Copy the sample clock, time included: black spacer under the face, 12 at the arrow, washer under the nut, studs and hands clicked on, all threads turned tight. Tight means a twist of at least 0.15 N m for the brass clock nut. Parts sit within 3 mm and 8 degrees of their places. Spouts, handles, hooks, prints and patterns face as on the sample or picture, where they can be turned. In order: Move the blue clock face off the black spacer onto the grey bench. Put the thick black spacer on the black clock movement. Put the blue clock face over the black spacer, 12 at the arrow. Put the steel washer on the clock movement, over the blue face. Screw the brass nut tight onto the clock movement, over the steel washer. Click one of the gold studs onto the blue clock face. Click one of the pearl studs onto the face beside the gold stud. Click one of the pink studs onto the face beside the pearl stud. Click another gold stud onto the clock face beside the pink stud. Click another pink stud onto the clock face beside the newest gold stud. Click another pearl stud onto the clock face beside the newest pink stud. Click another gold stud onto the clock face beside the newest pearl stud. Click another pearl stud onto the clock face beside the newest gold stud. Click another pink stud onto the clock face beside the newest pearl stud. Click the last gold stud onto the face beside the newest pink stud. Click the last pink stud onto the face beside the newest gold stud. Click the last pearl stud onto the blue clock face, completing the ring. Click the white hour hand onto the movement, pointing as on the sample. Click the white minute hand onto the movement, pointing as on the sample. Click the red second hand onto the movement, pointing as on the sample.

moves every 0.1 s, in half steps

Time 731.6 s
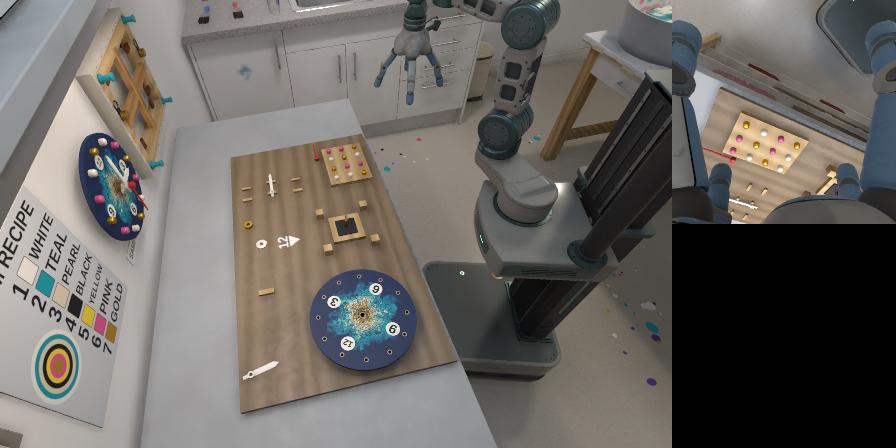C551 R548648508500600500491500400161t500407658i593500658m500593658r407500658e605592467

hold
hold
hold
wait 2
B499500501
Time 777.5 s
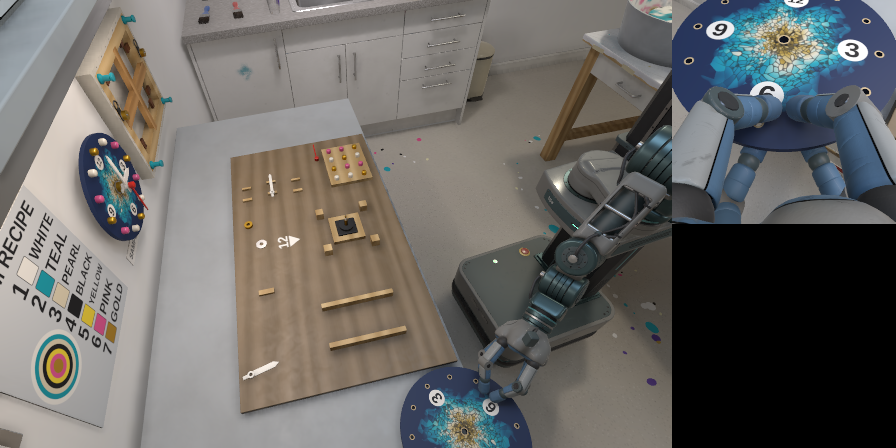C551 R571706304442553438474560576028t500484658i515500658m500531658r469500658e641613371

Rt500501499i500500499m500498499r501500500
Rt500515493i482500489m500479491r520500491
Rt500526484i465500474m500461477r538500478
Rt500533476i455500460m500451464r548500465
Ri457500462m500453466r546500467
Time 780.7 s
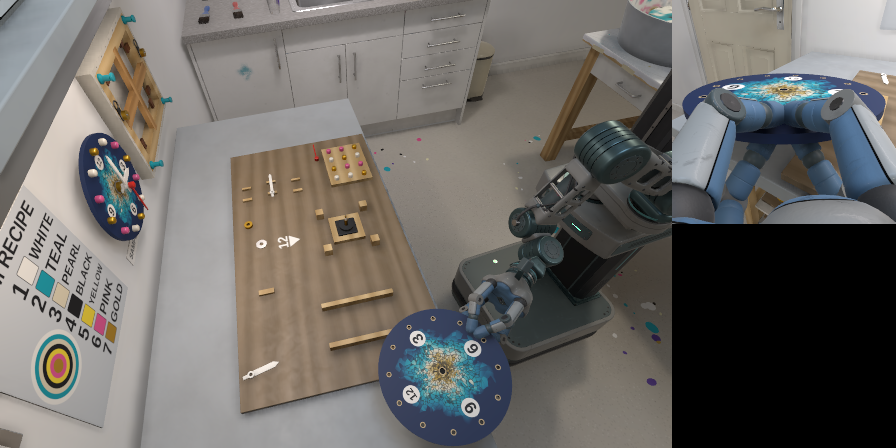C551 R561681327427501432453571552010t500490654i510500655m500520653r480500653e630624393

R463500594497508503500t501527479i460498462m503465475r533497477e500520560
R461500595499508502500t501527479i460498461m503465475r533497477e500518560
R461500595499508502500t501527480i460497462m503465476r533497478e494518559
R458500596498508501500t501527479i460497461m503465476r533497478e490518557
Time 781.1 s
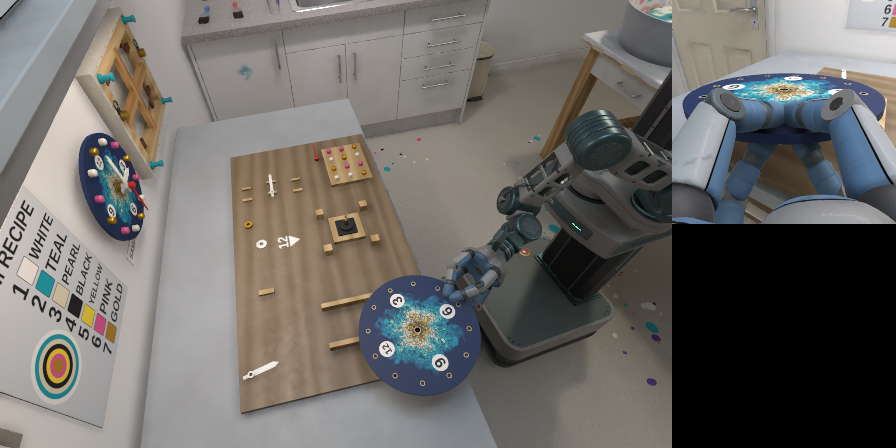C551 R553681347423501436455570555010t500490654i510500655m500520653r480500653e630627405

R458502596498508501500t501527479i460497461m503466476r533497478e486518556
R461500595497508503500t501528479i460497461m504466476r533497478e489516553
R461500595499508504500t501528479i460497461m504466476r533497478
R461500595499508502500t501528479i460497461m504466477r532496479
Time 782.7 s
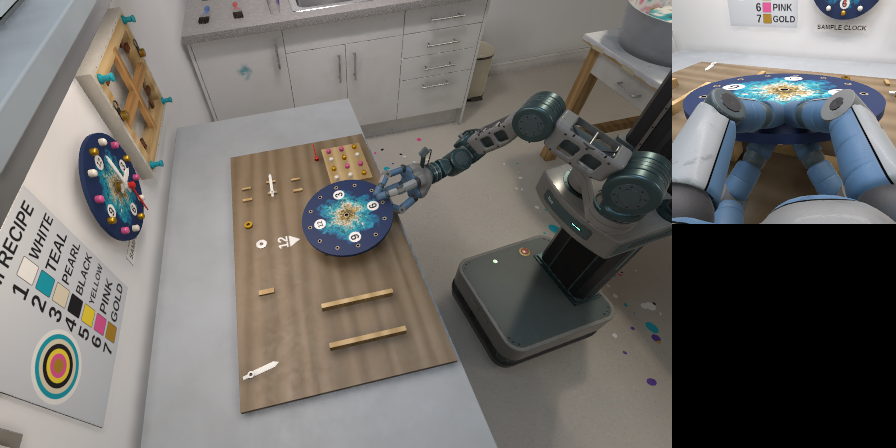C551 R521683424412500453467571563010t500490654i510500655m500520653r480500653e619639444

Rt502528478i459496459m505468479r530495481
Rt502528478i459496459m505468479r530495481
Rt502528478i459496459m505468479r530495481
Rt502528477i459496458m505468479r530495481
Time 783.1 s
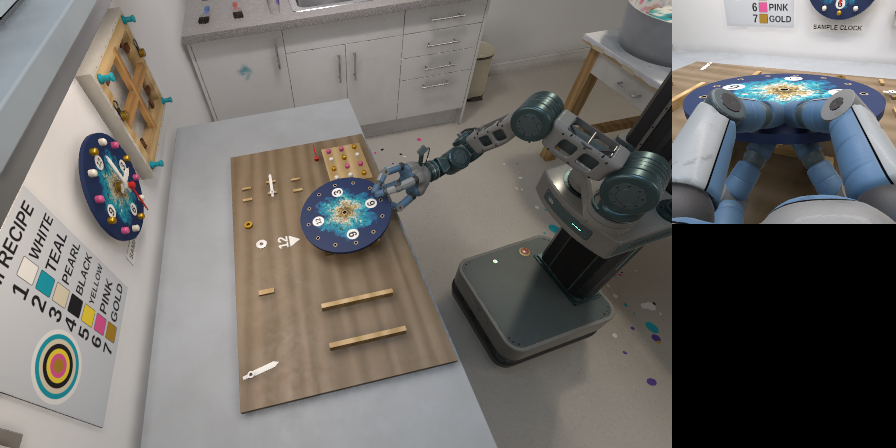C551 R520683425411500454467570563010t500490654i510500655m500520653r480500653e618639444

R502504501497502503500t502528477i459496458m506468479r530495481
R504514499t502528478i459496458m506469480r530495482
R504528499499502502500t502528478i459496458m506469480r529495482
R504536499t502528478i459496458m506469480r529494482
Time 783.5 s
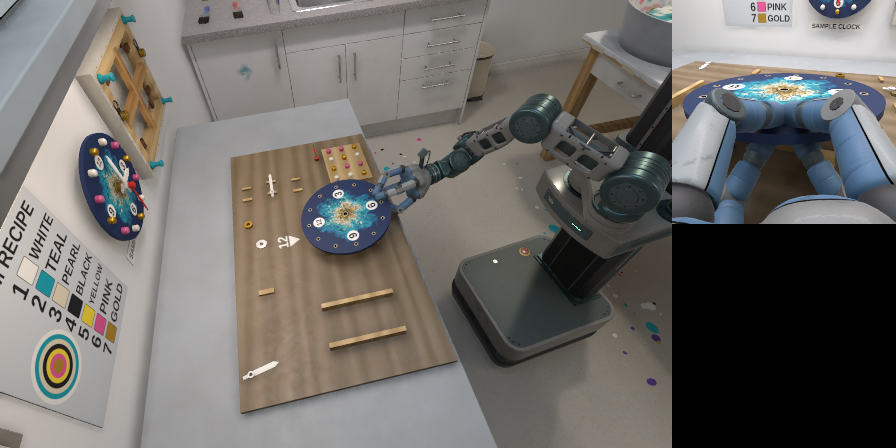C551 R521686425411500455468571563010t500490654i510500655m500520654r480500653e618641445

R502534501501500498500t502528477i459496457m506469480r529494482
R500526500505500491500t502528477i458496457m506469480r529494482
R500518500509500482500t502528478i459496458m506469481r529494483
R501510498513500477500t502528478i459496458m506469481r529494483e514448479
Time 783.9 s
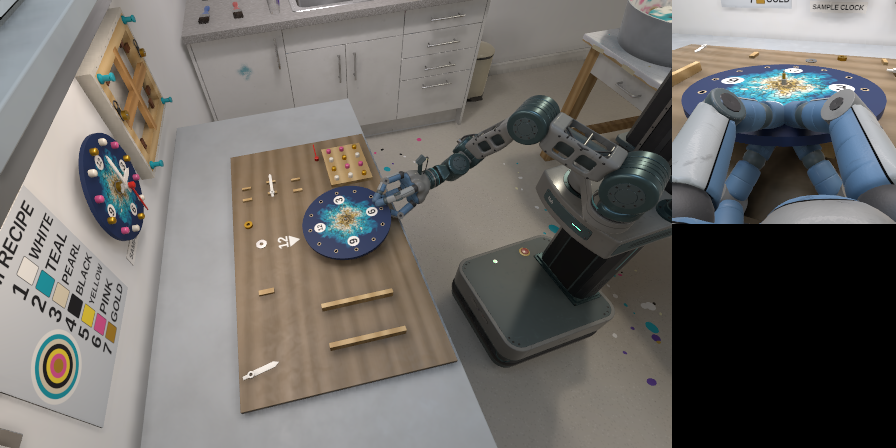C551 R521692425411507455473570566011t500491654i509500655m500520654r480500654e617641444

R500506500510500478500t502528478i459496458m506469480r529494482e517456478
R500502500t502528478i459496458m506468480r529494482
R499502502t502528478i459496458m506468479r530494481
R500502500502500499500t502528478i459496458m506468479r530494482
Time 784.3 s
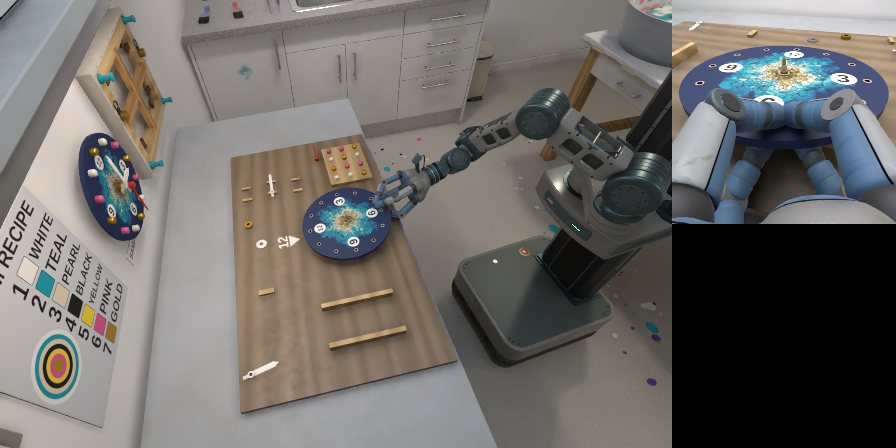C551 R521693425412518456480570569011t500491654i509500654m500521654r479500654e619636442

R502500501t502528478i459496458m507468479r529494482
Rt502528478i459496458m507468479r529494482
Rt502528478i459496458m507468479r529494482
Rt502528478i459496458m507468479r529494482
R500502500504500493500t501515490i476497482m503483491r516497492
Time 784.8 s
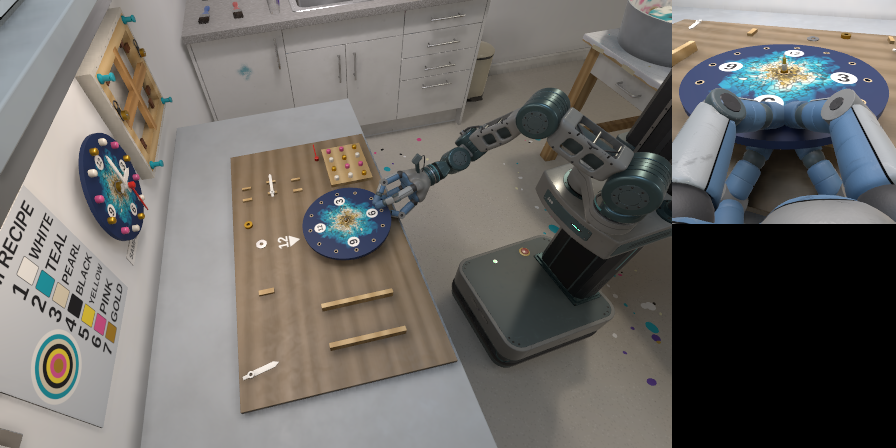C551 R521693425412519456480570569011t500491654i509500654m500521654r479500654e619635442

R500504500509500482500t500500499i500500499m500501500r500500499
R500506500513500475500t500498500i502500500m500502500r498500500
R499506498514500473500t500496500i504500500m500504500r496500500
R498506499513500475500t500488501i513500501m500507500r492500500
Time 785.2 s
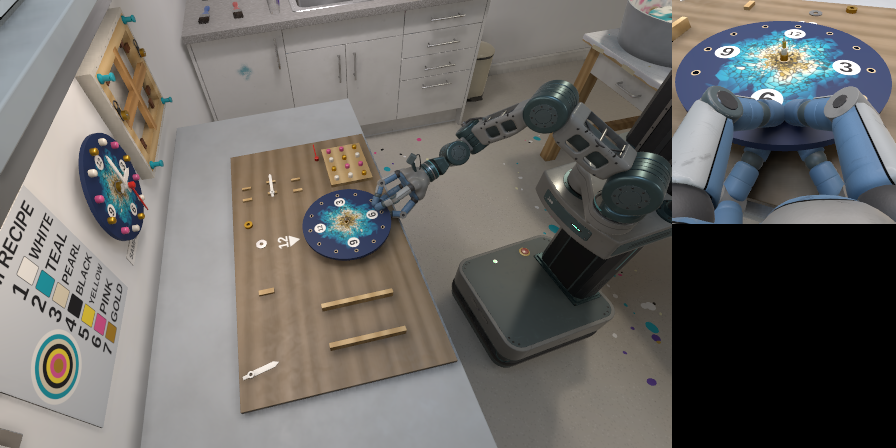C551 R521695425416535458490566574018t500488654i512500655m500525656r475500655e620628438

R500506500513500477500t500484503i517500502m500510501r490500502
R501504502509500482500t500486503m500511502r489500502
R505502504505500489500t500493502i507500501m500509501r490500502
R505502504t500498501i502500501m500503501r497500501
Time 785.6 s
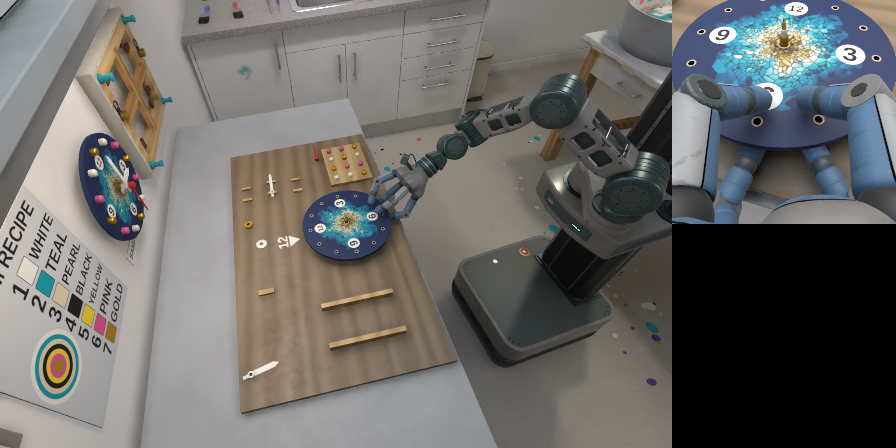C551 R521697426422548460498562578045t500472657i528500657m500536657r464500657e621622434

Rm500496500r504500500
hold
Rm500495500r505500500
Rm500495500r505500500
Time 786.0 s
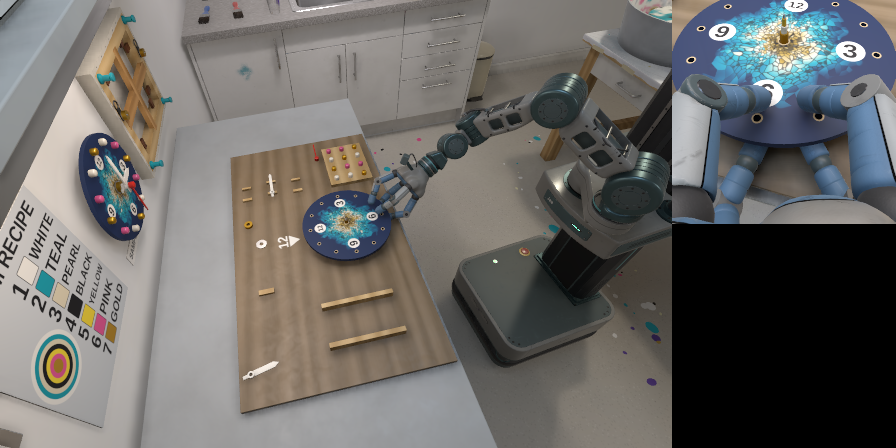C551 R522697426422548460499562578042t500472657i528500657m500532657r468500657e621622434

R504500501m500495500r505500500
R516500509r503500500
R529498514502500499500
R534484518507500490500
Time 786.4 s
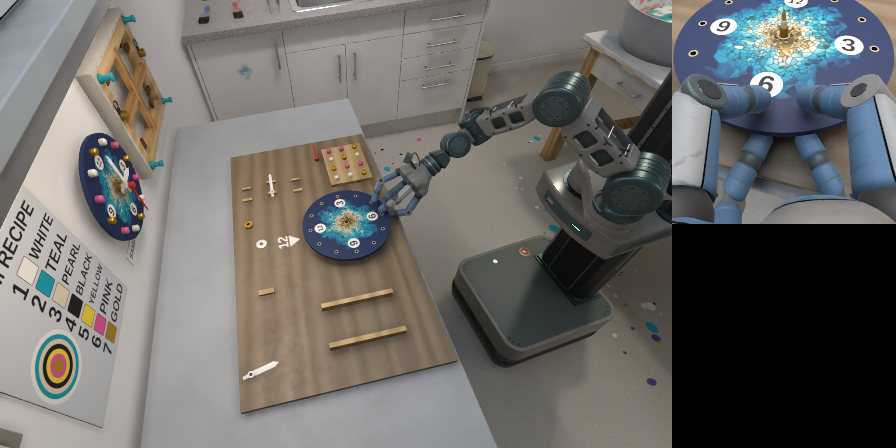C551 R525697427422549461499561579037t500472657i528500657m500528657r472500657e623621435

R531470517510500478500
R522458517516500467500t500507498i490500496m500491497r510500497
R514454523520500460500t500503500i497500500m500498500r503500500
R508464546520500460500t500509497i486500495m500487495r513500495
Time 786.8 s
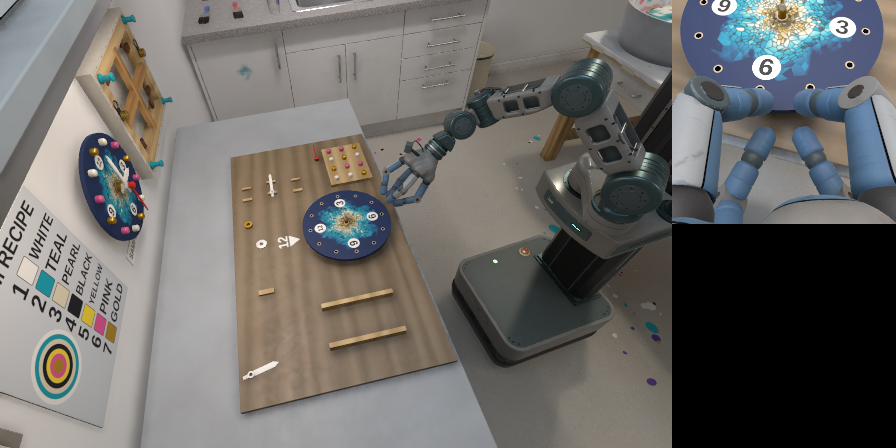C551 R530690431434568467510552585028t500476656i523500656m500523656r477500656e627611429

R505484572519500464500t500498501i503500501m500503501r498500501
R501496594518500466500t500498501i504500502m500503502r497500502
R500500602519500464500
R500502604519500464500e443524546
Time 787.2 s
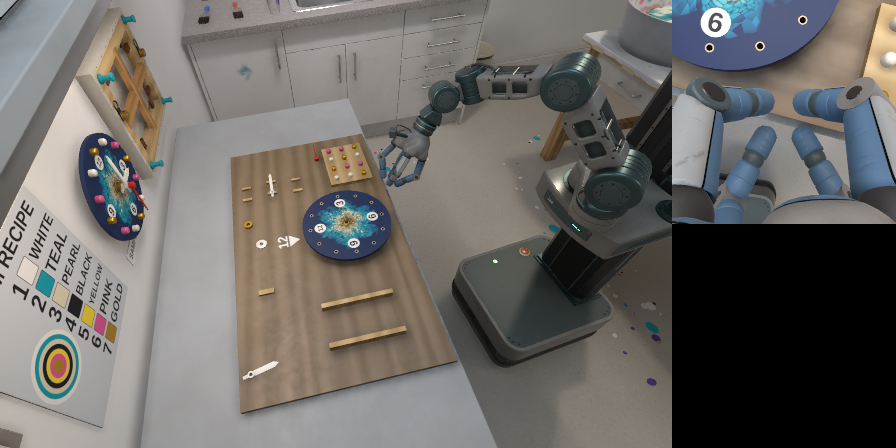C551 R532688449454586477522536591030t500475657i525500657m500524657r476500657e620610434

R499502606519500464500
R502504604519502464500
R502504604519502464500
R500504602519500464500
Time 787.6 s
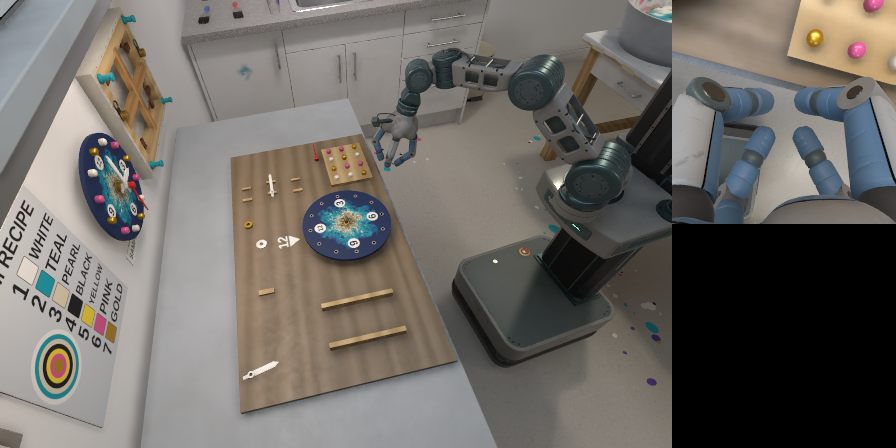C551 R533689472479597489530517594031t500475657i526500658m500525657r475500658e607616444

R500502596518500466500e432556543
R498502574514500473500e444568528
R499502548511500482500e454584510
R500502521507500491500e473566499
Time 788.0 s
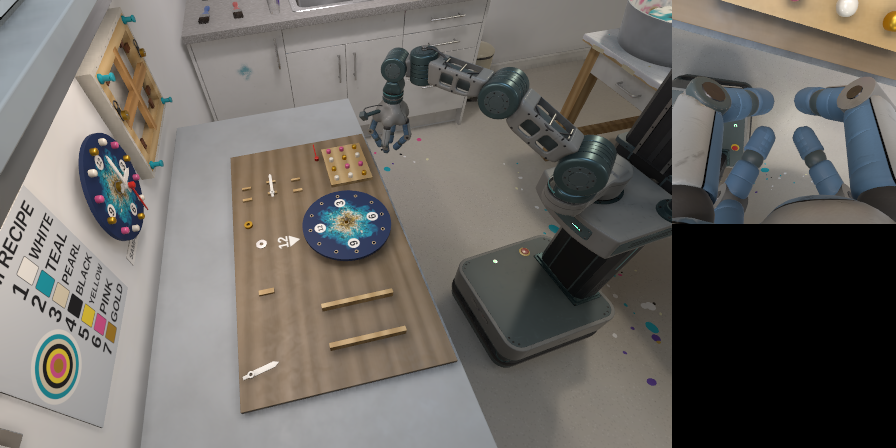C551 R533689489498600499532501595031t500475657i526500658m500525657r475500658e595629452

hold
hold
hold
R498500499
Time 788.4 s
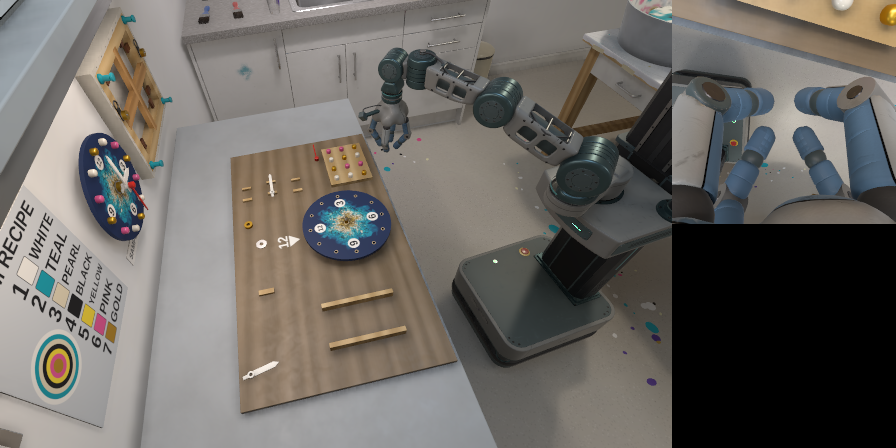C551 R533690489499600500532500595031t500475657i526500658m500525657r475500658e594633451

R500500500
hold
hold
B500500505
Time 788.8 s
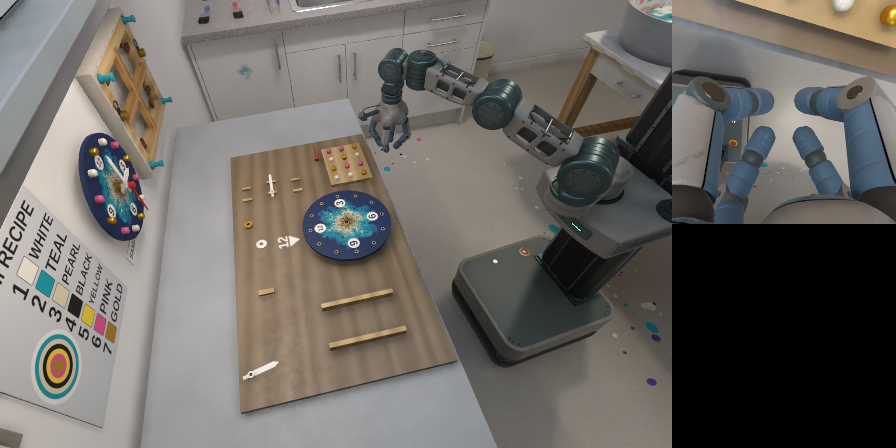C551 R533690489499600500531500595031t500475657i526500658m500525657r475500658e594634451

B500500519
B500500538
R499498496500498500500 B500500552
R499498496 B500500556
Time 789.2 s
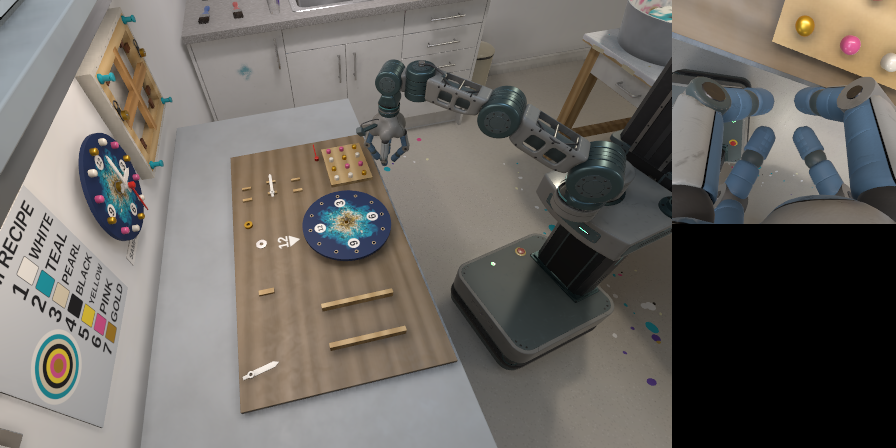C551 R529690469499600500519500598031t500475657i526500658m500525657r475500658e594633441

B500500550
B500500537
B500500518
R500500504 B504500503
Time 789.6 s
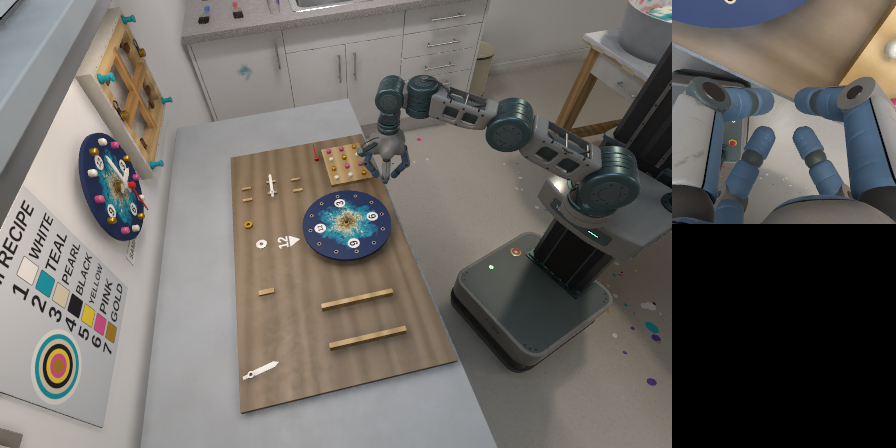C551 R528689454499600500510500600031t500475657i526500658m500525657r475500658e595633430

B511500497
B521500497
B531500499
B540500499
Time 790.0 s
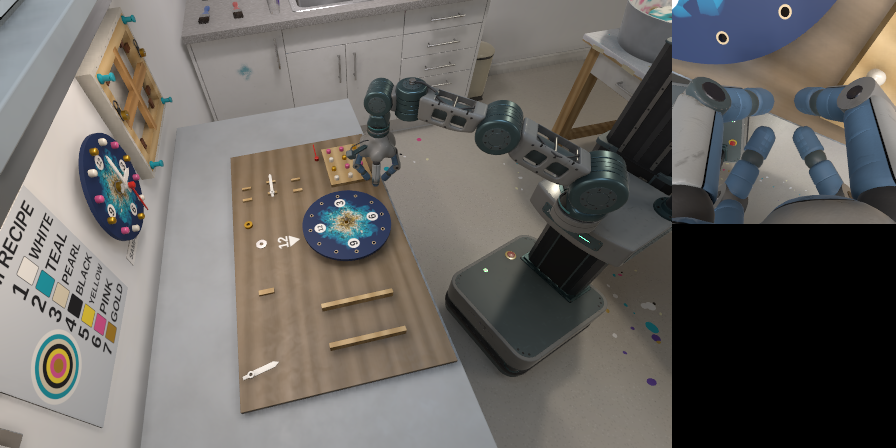C551 R519689450499600500510500599031t500475657i526500658m500525657r475500658e588633426

B547500500
B553500500
B559500500
B564500500
